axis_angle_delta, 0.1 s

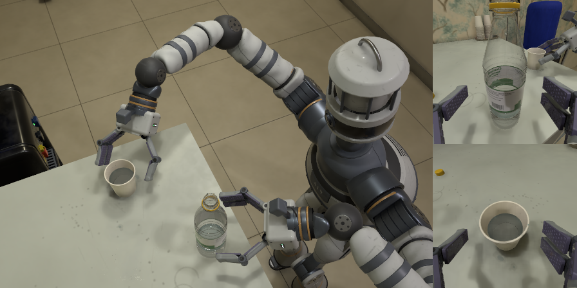R 573 -136 1117, 55 56 -63, 68 -73 -6, 110. L 440 100 1163, 83 -47 -30, -49 -87 0, 110. Camera 592 398 1923, -24 -52 -82, -91 42 1

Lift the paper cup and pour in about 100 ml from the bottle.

right position: -2.8 -2.8 3.3; rotation: -0.75 0.42 0.52 0.2
left position: -4.2 2.4 1.7; rotation: 0.48 0.87 -0.06 0.3
